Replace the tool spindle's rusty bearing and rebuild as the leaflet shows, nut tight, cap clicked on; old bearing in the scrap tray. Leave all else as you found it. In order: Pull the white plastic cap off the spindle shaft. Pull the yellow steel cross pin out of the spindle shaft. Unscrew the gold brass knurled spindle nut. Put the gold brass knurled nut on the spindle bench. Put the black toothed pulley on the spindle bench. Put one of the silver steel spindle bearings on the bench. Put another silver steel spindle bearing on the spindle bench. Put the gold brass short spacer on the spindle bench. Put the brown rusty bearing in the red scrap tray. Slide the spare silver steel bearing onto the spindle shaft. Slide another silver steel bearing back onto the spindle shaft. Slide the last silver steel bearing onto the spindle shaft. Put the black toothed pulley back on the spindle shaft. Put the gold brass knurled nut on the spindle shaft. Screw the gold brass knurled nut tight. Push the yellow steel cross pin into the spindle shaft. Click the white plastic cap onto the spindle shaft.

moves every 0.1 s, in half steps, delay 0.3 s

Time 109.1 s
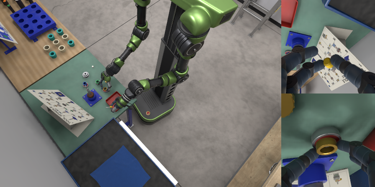C566 R435842419482582445584484449038t500477646i512522647m488542647e511760501 L464777354442582498467474409012t500512646i512476647m488489647e576759409

R398434464502492507500m500507500
R399446461502492507500m500500499
R421464453t500498500i500502500m500496500
R444480446m500494500
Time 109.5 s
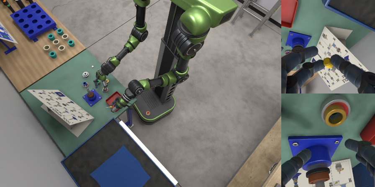C566 R425832416482582445586485451065t500462646i512536647m488552647e508760498 L464777354442582498467474409012t500512646i512476647m488489647e576759409

R465496440m500493500
R476502439m500493500
R485504455m500493500
Rm500495500
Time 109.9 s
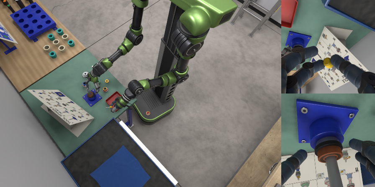C566 R412827408482582445587487453069t500458646i512540647m488549646e499760489 L464777354443582498467474409012t500512646i512476647m488489647e576759409

R499500491
Rm500498500
R502498501
hold
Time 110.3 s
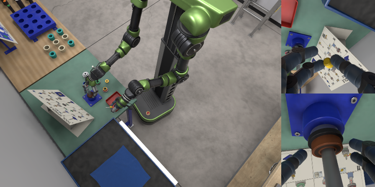C566 R409828401482582445588488453065t500458646i512540647m488542646e493758483 L464777354442582498467474409012t500512646i512476647m488489647e576759409

Rt500514500i500486500
hold
hold
hold
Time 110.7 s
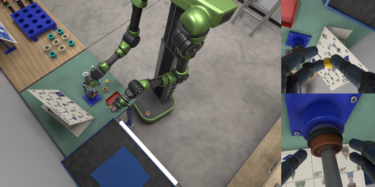C566 R409828400482582445587488453064t500459646i512540647m488540646e493758482 L464777354442582498467474409012t500512646i512476647m488489647e576759409

Rt500507499i500496499
Rt500509498i500493499
Rt500512497i500491498
Rt500513496i500488497
Rt500514496i500486496
Rt500515496i500484496
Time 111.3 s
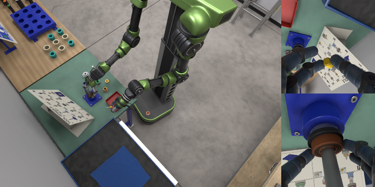C566 R409828400482582445587488453047t500471646i512529647m488540646e493758482 L464777354443582498467474409012t500512646i512476647m488489647e576759409

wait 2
R504478501
R504456501
R504420501
R504392501
R504368501
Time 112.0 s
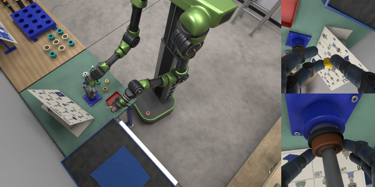C566 R409827400482582445587488453045t500472645i512529647m488540646e493758482 L464777354443582498467474409012t500512646i512476647m488489647e577759409

R504356501
R504352501
R506352500
R521360499500504500500
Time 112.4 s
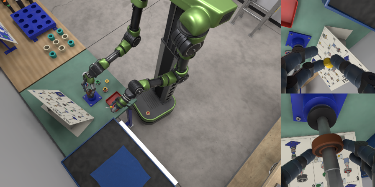C566 R409812400482582445587488453045t500472645i512529647m488540646e495758484 L464777354442582498467474409012t500512646i512476647m488489647e577759409

R542374495500508500500t500499501i500493499
R576416487501512498500t500498501i500490498
R605462482501518498500t500497501i500486496
R616518479501522498500i500484495
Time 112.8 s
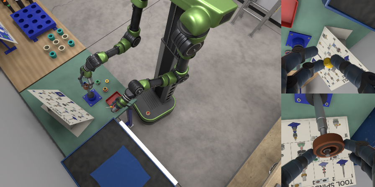C566 R410792400482582445587488453044t500474645i512530647m488540646e494758483 L464777354442582498467474409012t500512646i512476647m488489647e577759409

R614562481500528500500t500505499i500485495
R604592484500530500500t500511497
R595608485500530500500
R588616487500528500500
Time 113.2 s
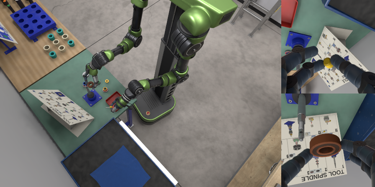C566 R421779398478582447583488446048t500468647i512526646m488540646e498759484 L464777354443582498467474409012t500512646i512476647m488489647e576759409

R584620488498528499500t500509498i500503502
R582622487498526499500t500512498i500504503
R582622487500526500500t500515497
R582622489501524498500t500514498i500497501
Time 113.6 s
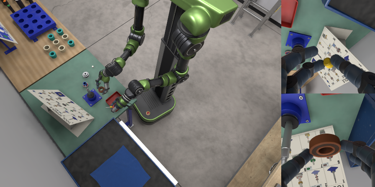C566 R440796395468582452572488432047t500468646i512525646m488540646e504760488 L464777354442582498467474409012t500512646i512476647m488489647e576759409

R580620488501524498500t500510498i500489498
R566612492501520498500t500504500
R551602493500516500500
R530592497
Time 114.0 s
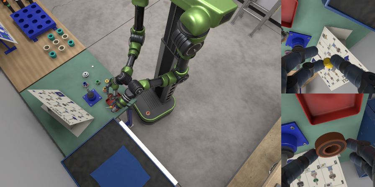C566 R452817392461582457561488422043t500478645i512535649m488540646e505759485 L464777354443582498467474409012t500512646i512476647m488489647e576759409

R517582499
R508564502
R503546503499500497500
R501526503
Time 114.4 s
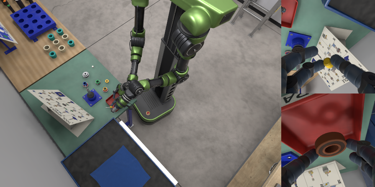C566 R461835391457582462553488416043t500477646i512534649m488540646e505758478 L464777354443582498467474409012t500512646i512476647m488489647e576759409

hold
hold
hold
Rt500493499
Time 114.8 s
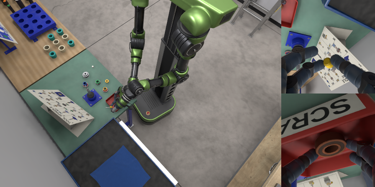C566 R462844391457582461552488416043t500476646i512534649m488540646e505757474 L464777354442582498467474409012t500512646i512476647m488489647e576759409

Rt500490498
Rt500496499i500495499
R501504504t500505501i500503501
Rt500506502i500507501m500502500
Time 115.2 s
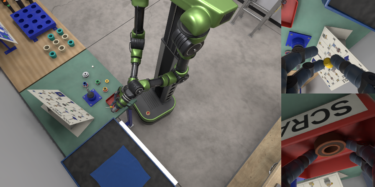C566 R462844391457582461552487416045t500474646i512532648m488540646e505757474 L464777354442582498467474409012t500512646i512476647m488489647e576759409

R501502503t500503501i500508500m500503500
R501486503t500499500i500506500m500505500
R502460501t500489500i500507499m500508500
R495434509500496500500t500483499i500506498m500508500
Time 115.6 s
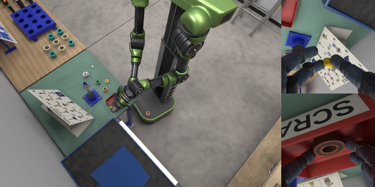C566 R462844391457582461552488416047t500473646i512534649m488541646e505757474 L464777354442582498467474409012t500512646i512476647m488489647e576759409

R485418527500490500500t500487499i500504498m500504500
R470414553500482500500i500501499m500499500
R454412577499474502500t500499500m500496500
R440426598499466502500i500499500m500494500
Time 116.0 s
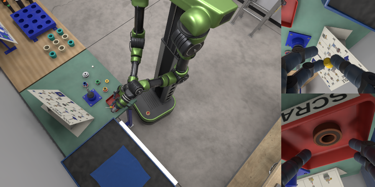C566 R462837391458582461553488416065t500462646i512540648m488549647e505758476 L464777354442582498467474409012t500512646i512476647m488489647e576759409

R430452612499458502500m500493500
R428492615499456502500m500494500
R432534612499456504500
R436566605499458504500
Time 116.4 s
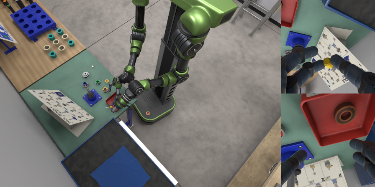C566 R456826401463582456563487423068t500458645i512541647m488546647e507760494 L464777354442582498467474409012t500512646i512476647m488489647e576759409

R440588600499462504500
R452580581499470502500
R472554552499482502500
hold
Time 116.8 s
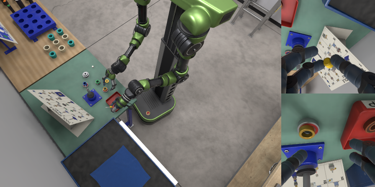C566 R443830420477582448582487444065t500459645i512540647m488540647e514759509 L464777354442582498467474409012t500512646i512476647m488489647e576759409

hold
hold
hold
R496508488
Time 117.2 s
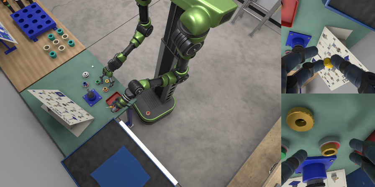C566 R439839428483582445587487453065t500459645i512540647m488540647e518759509 L464777354442582498467474409012t500512646i512476647m488489647e576759409

R492518474
R487524462
R488524460
R488524460
R490522465
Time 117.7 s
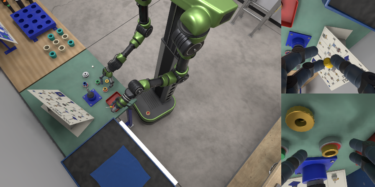C566 R438840427482582445587487453065t500459645i512540647m488540647e517759508 L464777354442582498467474409012t500512646i512476647m488489647e576759409

R493516477
hold
R501504496500498500500
R503504499500498500500
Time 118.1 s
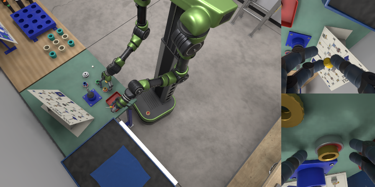C566 R436844421482582445587487453065t500459645i512540647m488540647e512760502 L464777354443582498467474409012t500512646i512476647m488489647e576759409

hold
hold
hold
Rt500502500i500486500
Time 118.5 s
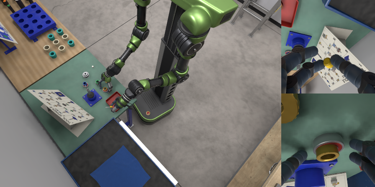C566 R435845419481582445587488453064t500459645i512540647m488540647e510760501 L464777354442582498467474409012t500512646i512476647m488489647e576759409

Rt500519500
hold
hold
Rt500509499i500493499
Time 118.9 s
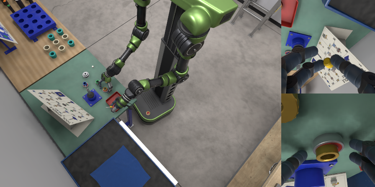C566 R435845419481582446588489453064t500459645i512539647m488540647e510760501 L464777354442582498467474409012t500512646i512476647m488489647e576759409

Rt500507499i500489498
Ri500485497
Ri500482495
Ri500480494
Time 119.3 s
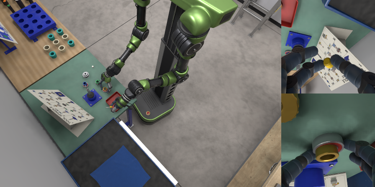C566 R435845419482582445588488453045t500473646i512530647m488540647e510760501 L464777354443582498467474409012t500512646i512476647m488489647e576759409

Ri500478493
Ri500477493
Ri500476492
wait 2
R499484502
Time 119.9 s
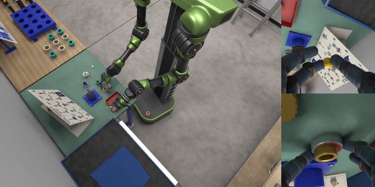C566 R435845418482582445588488453045t500472646i512528647m488540647e510760501 L464777354442582498467474409012t500512646i512476647m488489647e576759409

R498460499
R491426495499500497500
R486398491
R483380488
R480370485
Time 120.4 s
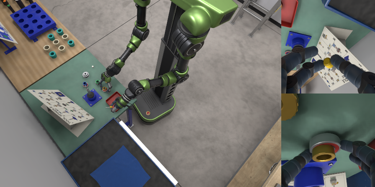C566 R435843418482582445588488453047t500469647i512525646m488540647e511760501 L464777354443582498467474409012t500512646i512476647m488489647e576759409

R477366482
R476366484
R474366483
R474368483
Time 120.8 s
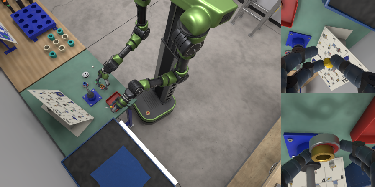C566 R432826417483582445587487453047t500468647i512524646m488540647e512760503 L464777354442582498467474409012t500512646i512476647m488489647e576759409

R473368481
R470368477
R461374472
R451386465
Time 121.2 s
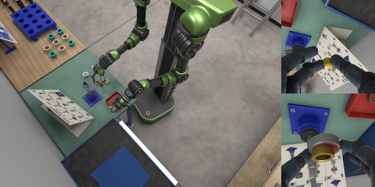C566 R428807414483582445587487453047t500468647i512524646m488540647e510760500 L464777354442582498467474409012t500512646i512476647m488489647e576759409

R435426455
R426468448
R435508455
R454526468
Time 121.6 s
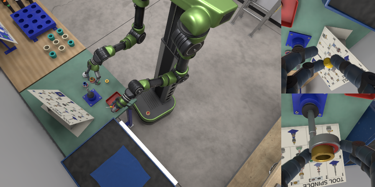C566 R422784409483582445587487453047t500468647i512524646m488540647e503760492 L464777354442582498467474409012t500512646i512476647m488489647e576759409

R476524484
hold
R498504499
hold
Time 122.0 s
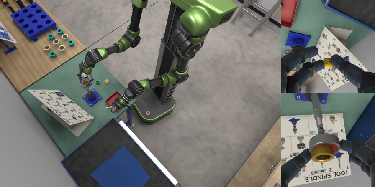C566 R411782401483582445588487453047t500468647i512524646m488540647e493758483 L464777354443582498467474409012t500512646i512476647m488489647e576759409

hold
hold
R504510499
R509520499501500503500
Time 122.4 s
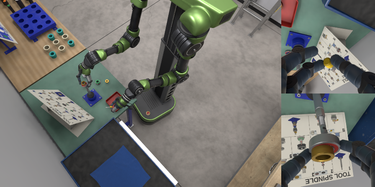C566 R409784400483582445587487453047t500468647i512524646m488540647e493758482 L464777354442582498467474409012t500512646i512476647m488489647e577759409

R511532499
R508538501
R503538503
R501536504
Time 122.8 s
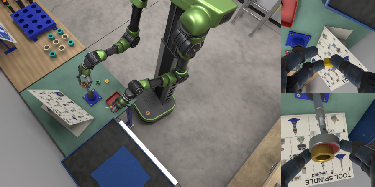C566 R409785400483582445588487453047t500468647i512524646m488540647e493758482 L464777354443582498467474409012t500512646i512476647m488489647e576759409

R498526506
R498522506
R499516504
R501514503
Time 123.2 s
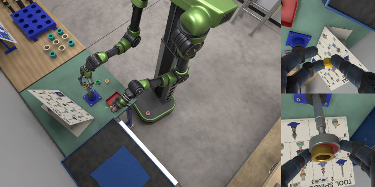C566 R410792400482582446588488453047t500468647i512524646m488540647e494758483 L464777354442582498467474409012t500512646i512476647m488489647e576759409

R504514499
R505516497
R505522497
R504530499
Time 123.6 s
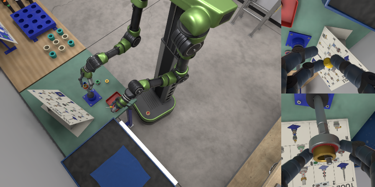C566 R409795400482582445588488453047t500468647i512524646m488540647e495758484 L464777354442582498467474409012t500512646i512476647m488489647e576759409

R504546501
R502558501
R501570503
R501576503
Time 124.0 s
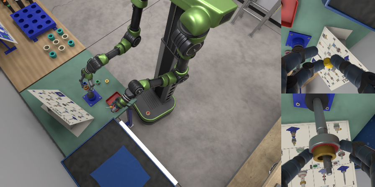C566 R410799400482582446588488453047t500468647i512524646m488540647e495758484 L464777354442582498467474409012t500512646i512476647m488489647e576759409

R501578503
R502578501
R502574501
R504568501i500503501
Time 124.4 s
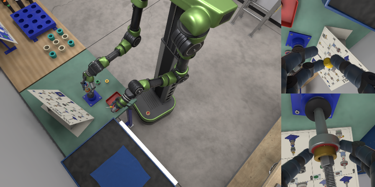C566 R410810400482582445588488453047t500468647i512524646m488540647e495758484 L464777354442582498467474409012t500512646i512476647m488489647e576759409

R503554503i500505502
R503540503i500507502
R504524501
Ri500500499
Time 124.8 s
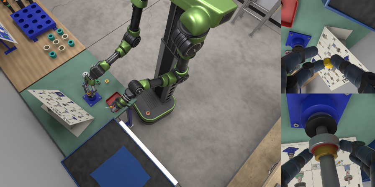C566 R410821400482582446588488453047t500468647i512524646m488540647e494758483 L464777354442582498467474409012t500512646i512476647m488489647e576759409

Ri500497499
R508502501i500496499
Ri500494499
Ri500492498
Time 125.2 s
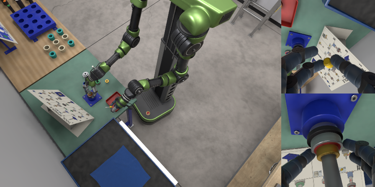C566 R409827400482582445588488453047t500472646i512531648m488540647e493758482 L464777354443582498467474409012t500512646i512476647m488489647e576759409

Rt500504499i500496499
Rt500501500i500501500
R508502502t500499500i500503500m500502500
Rt500498500i500505500m500503500
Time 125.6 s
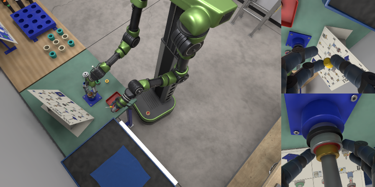C566 R409828400482582445588489453046t500471646i512528647m488540647e493758482 L464777354443582498467474409012t500512646i512476647m488489647e577759409

R510498516t500497500i500505500m500505500
R518492542t500489499i500510500m500508500
R522486568t500488499m500506500
R520484587m500502500
